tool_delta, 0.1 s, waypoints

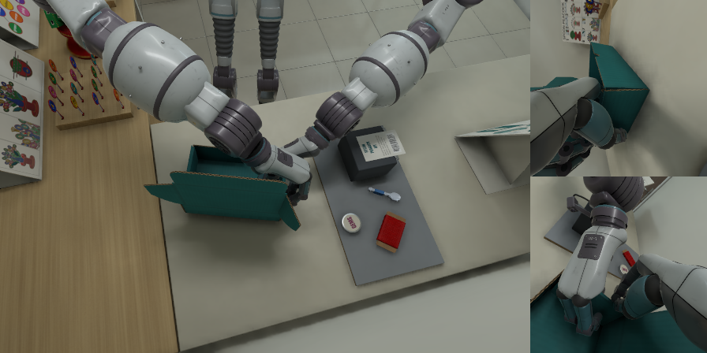R 75 720 268, -1 96 -27, 100 -1 -8, 0, tips 20 54 152, 30 66 154, 6 63 155. L 70 780 289, -5 69 -72, 100 0 -7, 22, tips 21 -41 153, 30 -86 154, 6 -80 154. Base. Camera 1633, 4 92 40, 100 -4 0

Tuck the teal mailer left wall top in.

R495496489500500501500t502503499i499497499m500497499 L500500501499499499497t500495500i500499500m500500499 B500500500
